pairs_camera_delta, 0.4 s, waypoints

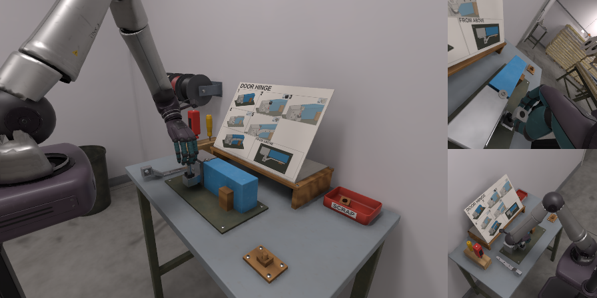R -119 34 758, 2 94 33, 61 25 -75, 22, tips 15 30 124, 21 66 125, 4 66 125, -13 61 122, -27 63 110. Base. Camera 416, -1 -94 -35

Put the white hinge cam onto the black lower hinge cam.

position x=+1 y=+14 z=+4 rotation rx=+0.4 ry=+0.2 rz=-0.5 grip=-15 thumb thumb_x=+1 thumb_y=+11 thumb_z=-4 index index_x=+0 index_y=-8 index_z=-2 middle middle_x=+0 middle_y=-5 middle_z=-2 ring ring_x=+0 ring_y=+0 ring_z=+0 little little_x=+0 little_y=+1 little_z=+0 | base forward=+0 left=+0 turn_left=+0.0
